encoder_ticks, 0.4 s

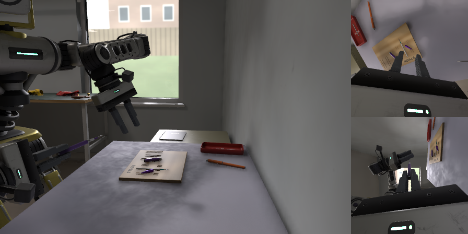R joints -6 37 0 101 -48 71 -10, 377 -179 154, 22 97 10, 20 6 -98, 8. L joints 98 14 -101 106 -105 92 61, 429 32 171, 35 20 -91, -46 -81 -36, 32. Torso joints 363. Base. Camera 780 -617 334, -31 93 -19, 95 31 0
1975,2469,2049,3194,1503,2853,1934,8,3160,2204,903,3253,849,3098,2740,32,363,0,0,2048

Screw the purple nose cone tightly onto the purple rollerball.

1975,2469,2049,3195,1502,2853,1934,0,3086,2243,895,3234,781,3095,3084,32,363,0,0,2048
